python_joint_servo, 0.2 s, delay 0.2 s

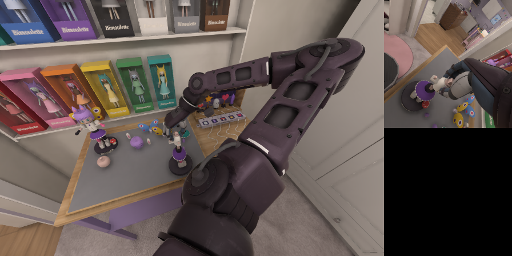R joints 49 130 -62 129 139 -45 -60, 257 -382 1002, 1 1 -100, 72 70 1, 21, tips 12 23 104, 20 57 105, 5 56 105, -8 36 47, -18 35 43. Torso joints 630. Base. Head -68 43. Camera 80 -110 1357, 28 -66 -70, -93 -38 -1
arm.servo_j([0.849, 2.262, -1.082, 2.254, 2.425, -0.783, -1.043])
arm.gripper.move(0.021)
arm.move_thumb(0.012, 0.023, 0.104)
arm.move_index(0.020, 0.057, 0.105)
arm.move_middle(0.005, 0.056, 0.105)
arm.move_ring(-0.008, 0.036, 0.047)
arm.move_little(-0.018, 0.035, 0.043)
torso.move(0.630)
base.move(0.000, 0.000, 0.000)
head.move(-1.184, 0.756)

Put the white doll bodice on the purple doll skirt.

arm.servo_j([0.852, 2.269, -1.135, 2.297, 2.399, -0.730, -1.049])
arm.gripper.move(0.007)
arm.move_thumb(0.012, 0.036, 0.100)
arm.move_index(0.019, 0.050, 0.103)
arm.move_middle(0.006, 0.049, 0.102)
arm.move_ring(-0.008, 0.035, 0.047)
